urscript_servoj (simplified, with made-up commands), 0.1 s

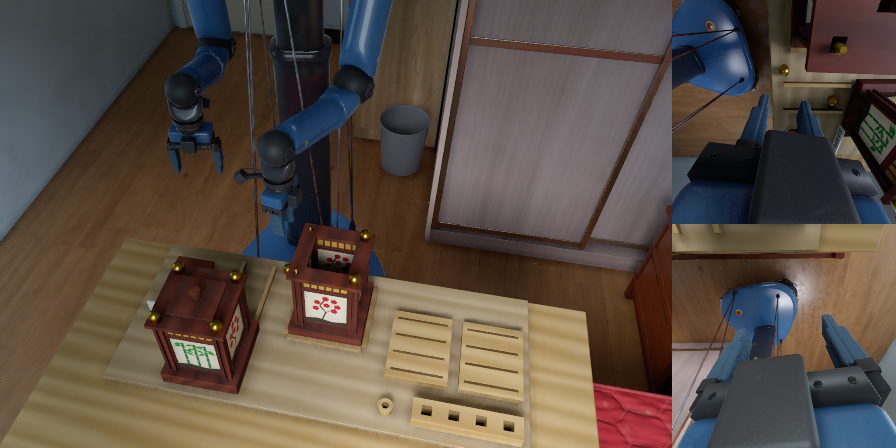R joints 2 -19 128 0 -109 -3, 310 -225 984, 1 0 -100, 0 -100 0, 94. L joints -30 14 87 0 -102 100, 467 -3 952, 0 1 -100, 94 -34 0, 38. Torso joints 827. Base. Camera 1407 152 1940, -69 -2 -72, -3 100 0
right: servoj([0.0410, -0.3298, 2.2421, -0.0010, -1.9070, -0.0437])
right: rq_move(0)
left: servoj([-0.5173, 0.2528, 1.5162, -0.0073, -1.7718, 1.7392])
left: rq_move(152)
set_torso([0.827])
set_base([0.000, 0.000, 0.0000])

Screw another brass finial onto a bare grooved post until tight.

left: servoj([-0.5168, 0.2507, 1.3522, -0.0063, -1.6017, 1.7348])
set_base([0.000, 0.000, 0.0002])
